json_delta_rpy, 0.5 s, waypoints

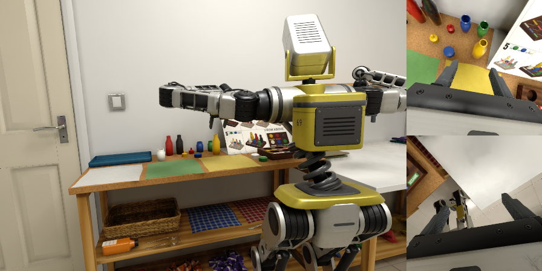R 258 -361 192, 0 0 -100, -26 -97 0, 110. L 451 265 175, 56 12 -82, 21 -98 0, 66. Base. Camera -718 415 301, 99 -6 -15, -7 -100 -4

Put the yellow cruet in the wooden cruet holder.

{"right": {"position": {"x": 1.5, "y": 0.8, "z": -0.1}, "rotation": {"roll": -0.1, "pitch": 0.1, "yaw": 0.0}}, "left": {"position": {"x": -1.5, "y": 1.7, "z": 0.0}, "rotation": {"roll": -0.1, "pitch": -0.1, "yaw": 0.0}}, "base": {"forward": 1.0, "left": 0.0, "turn_left": -1.6}}
